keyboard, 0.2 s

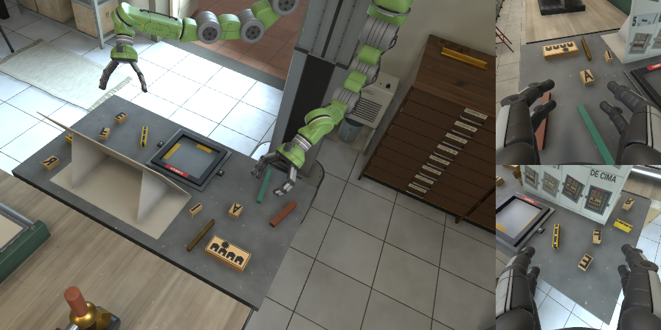R -337 869 1107, 5 72 -69, -100 0 -8, 126, tips 18 -74 147, 18 74 147, -18 74 147, -18 -74 147. L 190 900 742, -57 61 -55, -70 -1 71, 80, tips 18 52 147, 18 -44 147, -18 -44 147, -18 44 147. Base. Camera 1007, 10 74 67, 99 -14 0

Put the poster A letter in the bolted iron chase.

L> a37 f10 s18 k1 q8 x18 thumb 0 -6 0 index 0 8 0 middle 0 8 0 ring 0 -8 0
